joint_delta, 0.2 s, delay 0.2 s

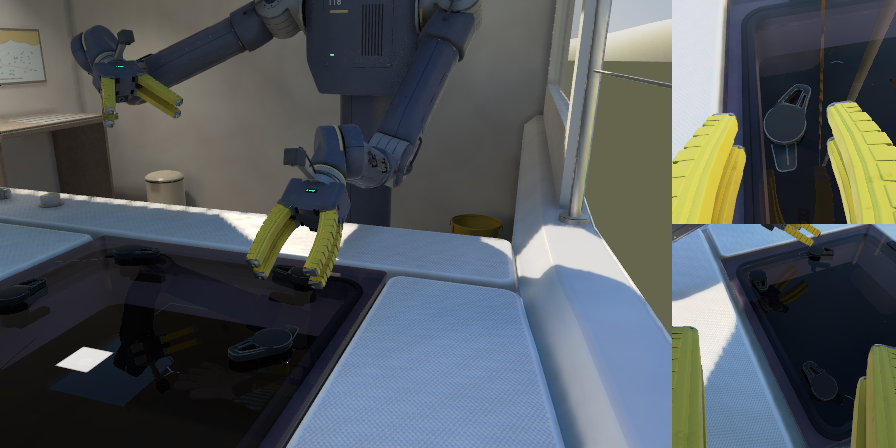R joints 31 59 -25 110 -97 67 -53, 578 -283 1055, 38 77 -51, 88 -47 -5, 110. L joints 37 -13 7 72 153 61 -23, 856 140 888, 83 -3 -56, -4 -100 0, 66. Camera 1498 443 1184, -90 -32 -30, -34 94 0

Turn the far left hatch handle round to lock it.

L523532454440524467561499
